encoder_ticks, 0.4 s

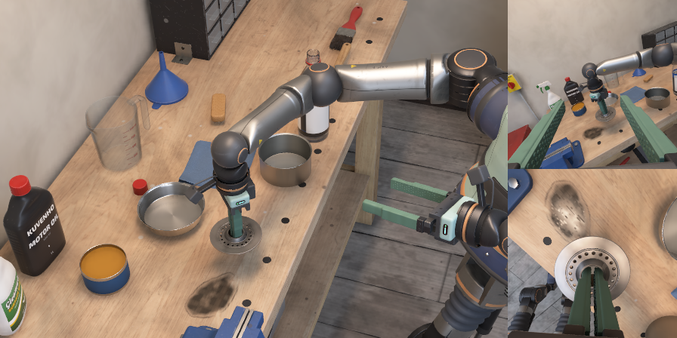R joints 83 34 -77 65 -100 97 32, 560 -259 101, 0 -1 -100, -4 -100 1, 4. L joints 48 27 -20 137 -115 69 2, 396 13 372, 49 -86 -14, -86 -45 -23, 80. Torso joints 379. Camera 947 827 1339, -27 -68 -68, -91 41 -5
2996,2436,1175,2792,912,3146,2416,4,2599,2359,1825,3612,735,2838,2074,80,379

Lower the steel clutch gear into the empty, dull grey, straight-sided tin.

2998,2614,1208,2994,950,3193,2500,16,2597,2360,1826,3613,735,2838,2074,80,379
